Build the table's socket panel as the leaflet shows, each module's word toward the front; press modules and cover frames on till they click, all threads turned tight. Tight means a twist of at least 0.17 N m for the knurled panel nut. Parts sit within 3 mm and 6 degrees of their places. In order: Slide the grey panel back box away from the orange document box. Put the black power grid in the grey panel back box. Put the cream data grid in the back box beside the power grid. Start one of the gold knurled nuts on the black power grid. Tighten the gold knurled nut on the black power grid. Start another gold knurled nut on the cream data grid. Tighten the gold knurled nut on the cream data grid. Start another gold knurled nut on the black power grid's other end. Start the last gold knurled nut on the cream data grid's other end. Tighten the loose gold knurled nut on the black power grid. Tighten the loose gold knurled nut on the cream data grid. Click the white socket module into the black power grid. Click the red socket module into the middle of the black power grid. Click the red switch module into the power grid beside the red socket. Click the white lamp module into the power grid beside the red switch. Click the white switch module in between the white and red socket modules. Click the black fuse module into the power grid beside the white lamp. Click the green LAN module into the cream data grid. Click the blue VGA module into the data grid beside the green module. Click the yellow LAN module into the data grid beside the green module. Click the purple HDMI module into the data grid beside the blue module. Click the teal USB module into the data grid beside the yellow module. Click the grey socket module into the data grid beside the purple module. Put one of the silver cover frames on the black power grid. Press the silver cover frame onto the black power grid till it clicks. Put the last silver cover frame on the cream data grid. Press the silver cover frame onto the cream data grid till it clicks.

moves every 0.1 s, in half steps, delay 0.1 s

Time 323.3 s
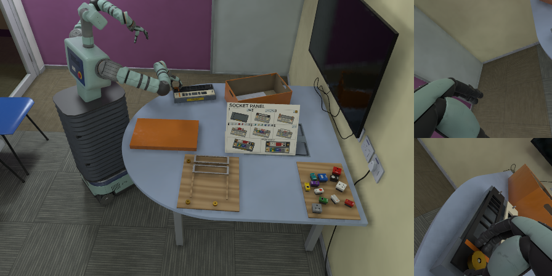C543 R449842748500600500599500513033t512516604i520562606m505562605e435791672 L388774793500600500422500437081t513510603i518411604m503411605e312725825

R498496498500426500500
R498496498500444500500t500501500i500497500m500499500
R498496500502468500500t500505500i500494500m500495500
R498496500502488500500i500494500
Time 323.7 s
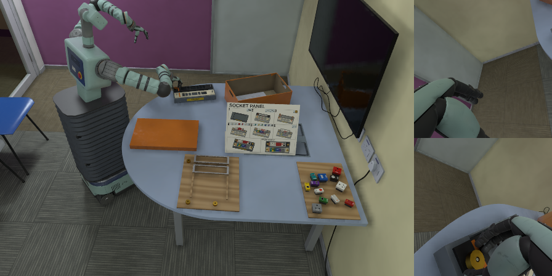C543 R449842747501600500582499557031t512517604i520560606m505562605e438786661 L388773793500600500423500437081t513510603i518411604m503411605e312725825

Rt500505500i500494500m500495500
Rt500499500i500494500m500495500
Ri500494500m500495500
Ri499494500m500495500
